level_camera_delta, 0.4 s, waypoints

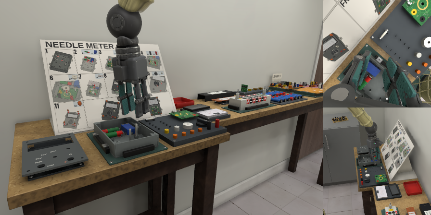R -75 156 577, 8 99 12, 84 0 -54, 39. Camera 219, 0 26 97, 100 -2 0

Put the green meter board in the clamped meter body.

R565500574494429502500
